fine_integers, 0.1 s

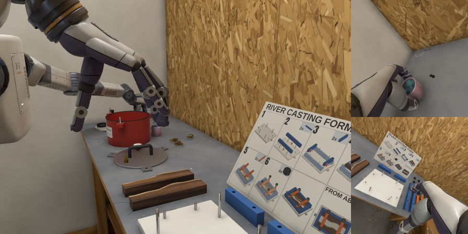R 344 -480 348, 0 0 -100, 100 0 0, 96, tips 15 -12 123, 21 106 124, 4 106 125, -13 107 122, -28 104 102. L 599 774 39, 12 15 -98, -61 -77 -19, 56, tips 15 -11 124, 24 -82 126, 6 -82 126, -10 -41 66, -21 -39 60. Camera 304 -891 450, 28 93 -24, 95 -30 -2
34358,-48038,34754,22211,22217,3,9600,1492,-1203,12306,2112,10565,12424,394,10633,12532,-1256,10668,12163,-2815,10436,10223,59882,77414,3872,-27959,9735,-972,5649,1536,-1055,12449,2398,-8170,12551,648,-8237,12561,-1006,-4053,6556,-2121,-3859,5957

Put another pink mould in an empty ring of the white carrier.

34377,-48035,34750,22218,22211,3,9600,1492,-1200,12307,2112,10562,12425,393,10631,12533,-1256,10666,12164,-2815,10434,10224,59899,77415,3898,-27957,9728,-972,4704,1536,-1839,12448,2348,-7792,12551,648,-7805,12511,-1009,-4053,6564,-2121,-3959,5907
